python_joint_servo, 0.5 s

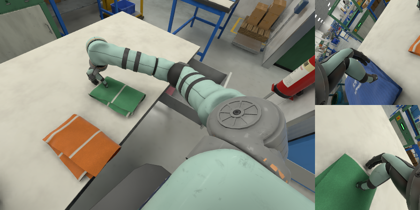R joints 59 42 -41 86 78 -95 51, 591 -184 821, -20 -14 -97, 91 33 -24, 54, tips 12 6 104, 18 72 105, 3 73 105. L joints 51 74 -18 139 105 -119 105, 431 240 1002, 0 0 -100, -100 0 0, 40, tips 13 -13 104, 18 -65 105, 3 -66 105. Torso joints 199. Base. Head -43 49. Camera 142 -53 1307, 34 -45 -83, -67 -73 12
right.servo_j([1.034, 0.737, -0.713, 1.503, 1.364, -1.651, 0.882])
right.gripper.move(0.054)
right.move_thumb(0.012, 0.006, 0.104)
right.move_index(0.018, 0.072, 0.105)
right.move_middle(0.003, 0.073, 0.105)
left.servo_j([0.892, 1.296, -0.317, 2.430, 1.826, -2.069, 1.834])
left.gripper.move(0.040)
left.move_thumb(0.013, -0.013, 0.104)
left.move_index(0.018, -0.065, 0.105)
left.move_middle(0.003, -0.066, 0.105)
torso.move(0.199)
base.move(0.000, 0.000, 0.000)
head.move(-0.751, 0.851)

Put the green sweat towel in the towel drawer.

right.servo_j([1.034, 0.739, -0.717, 1.500, 1.381, -1.668, 0.886])
right.gripper.move(0.043)
right.move_thumb(0.012, 0.012, 0.104)
right.move_index(0.018, 0.067, 0.105)
right.move_middle(0.003, 0.068, 0.105)
left.servo_j([0.893, 1.295, -0.318, 2.429, 1.826, -2.070, 1.834])
left.move_thumb(0.013, -0.013, 0.105)
left.move_index(0.018, -0.066, 0.106)
head.move(-0.749, 0.851)
